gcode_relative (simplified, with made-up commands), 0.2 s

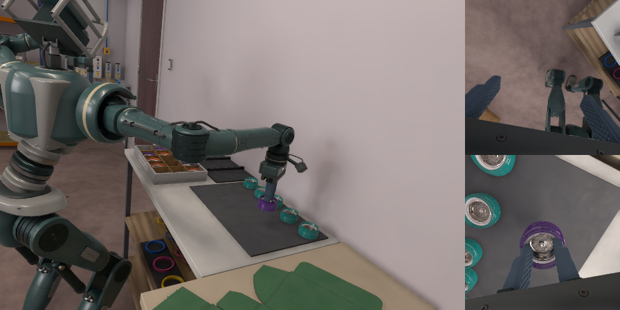R 257 -687 106, -1 -1 -100, -100 -1 1, 29. L 358 302 301, 0 0 -100, 0 -100 0, 110. Base. Camera -597 -900 499, 88 37 -30, 43 -89 15

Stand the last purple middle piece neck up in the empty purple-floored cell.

T1 G91 G1 X13.3 Y46.7 Z0.1 A0.1 B-0.1 C0.0 S33.4
